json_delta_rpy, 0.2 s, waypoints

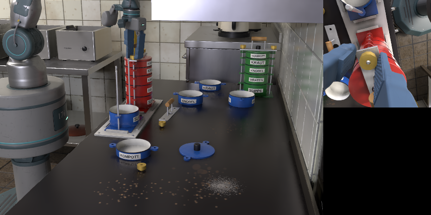R 467 -3 238, -5 4 -100, -81 58 7, 33. Base. Camera 770 -1426 505, -12 94 -32, 99 13 0

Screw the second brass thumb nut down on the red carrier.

{"arm": {"position": {"x": -3.0, "y": -7.5, "z": -0.1}, "rotation": {"roll": 0.1, "pitch": 0.1, "yaw": 31.4}}, "base": {"forward": 0.0, "left": 0.2, "turn_left": 0.0}}
